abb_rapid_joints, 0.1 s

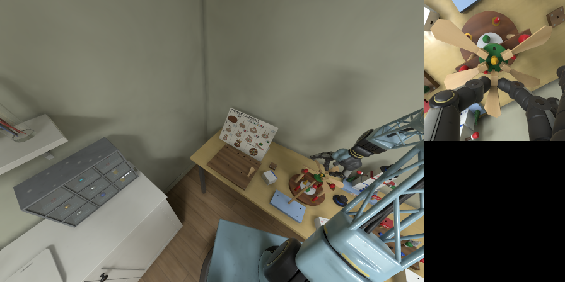R joints 38 33 7 108 1 37 -67, 609 -334 1038, 7 4 -100, 83 55 8, 8, tips 0 -17 175, 30 107 170, 0 14 178, -30 107 170. Torso joints 609. Base. Camera 17 223 1760, 66 17 -73, 25 -97 0
MoveAbsJ [38.3,33.0,6.7,108.1,0.9,36.8,-66.9], vmax, fine, tool0;
g_MoveTo 8.2;
Set_thumb [0.0,-17.2,175.4];
Set_index [30.3,106.7,169.9];
Set_middle [0.0,14.2,177.8];
Set_ring [-30.3,106.9,170.3];
Set_torso [608.8];
Set_base [0.0,0.0,0.0];

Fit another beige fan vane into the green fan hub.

MoveAbsJ [36.7,33.3,5.5,107.9,0.0,36.9,-65.1], vmax, fine, tool0;
g_MoveTo 0.0;
Set_thumb [0.0,-13.8,174.4];
Set_index [30.3,106.9,169.7];
Set_middle [0.0,8.7,175.8];
Set_ring [-30.3,106.6,169.9];
